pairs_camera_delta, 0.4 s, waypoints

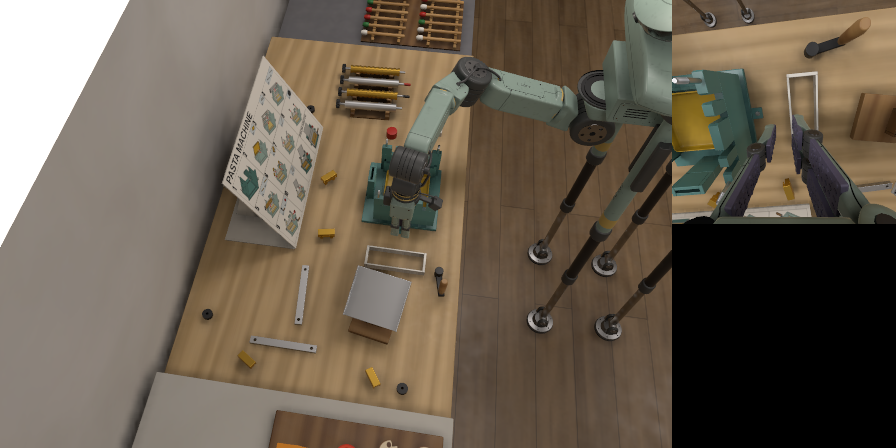R 161 5 1494, 3 53 85, -27 82 -50, 20. Base. Camera 1387, -2 -53 -85

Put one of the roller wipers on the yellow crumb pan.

position x=-5 y=+44 z=+47 rotation rx=-0.3 ry=-3.3 rz=-4.3 | base forward=+0 left=+0 turn_left=+0.0
